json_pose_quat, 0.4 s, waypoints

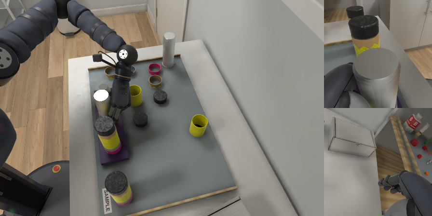R 465 -197 253, 0 0 -100, 100 0 0, 96, tips 15 -12 123, 21 106 124, 4 106 125, -13 107 122, -28 104 102. L 323 295 96, -47 -26 -85, -50 87 1, 53, tips 15 -11 124, 25 -78 125, 6 -80 125, -10 -43 56, -22 -42 51. Base. Camera 604 -95 772, -11 56 -83, 98 22 2
{"right": {"position": [0.465, -0.197, 0.253], "rotation": [0.000, -0.708, -0.707, 0.000], "gripper": 0.096, "thumb": [0.015, -0.012, 0.123], "index": [0.021, 0.106, 0.124], "middle": [0.004, 0.106, 0.125], "ring": [-0.013, 0.107, 0.122], "little": [-0.028, 0.104, 0.102]}, "left": {"position": [0.323, 0.295, 0.096], "rotation": [0.270, 0.249, -0.928, 0.068], "gripper": 0.053, "thumb": [0.015, -0.011, 0.124], "index": [0.025, -0.078, 0.125], "middle": [0.006, -0.080, 0.125], "ring": [-0.010, -0.043, 0.056], "little": [-0.022, -0.042, 0.051]}, "base": [0.000, 0.000, 0.000]}

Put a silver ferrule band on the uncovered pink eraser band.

{"left": {"position": [0.323, 0.295, 0.076], "rotation": [0.266, 0.250, -0.929, 0.067], "gripper": 0.038, "thumb": [0.015, -0.025, 0.123], "index": [0.024, -0.071, 0.124], "middle": [0.006, -0.074, 0.124], "little": [-0.021, -0.041, 0.052]}}
